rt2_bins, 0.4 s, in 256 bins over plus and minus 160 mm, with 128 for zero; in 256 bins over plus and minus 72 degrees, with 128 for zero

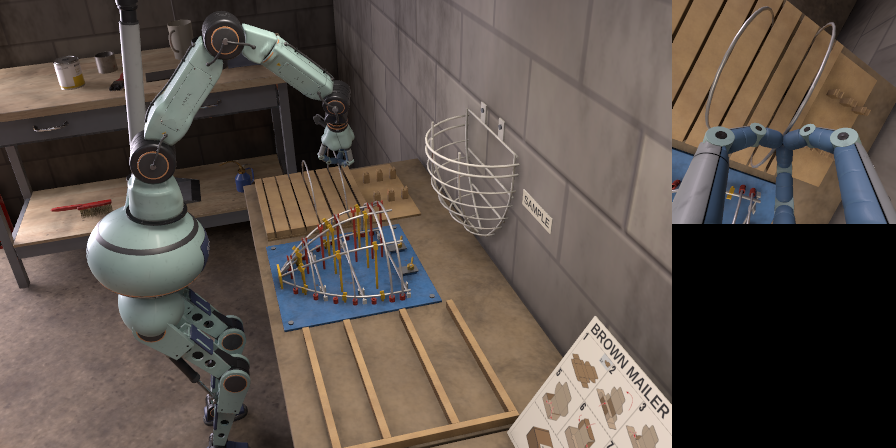R 490 98 959, 3 34 -94, 100 1 3, 1, tips 0 -10 132, 6 4 131, -6 4 132. Base. Camera 180 -1699 1871, 13 84 -53, 98 -20 -7

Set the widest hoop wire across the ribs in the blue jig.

0 128 128 157 128 128 128 255 128 128 128 128 128 128 128 128 128 128 128 128
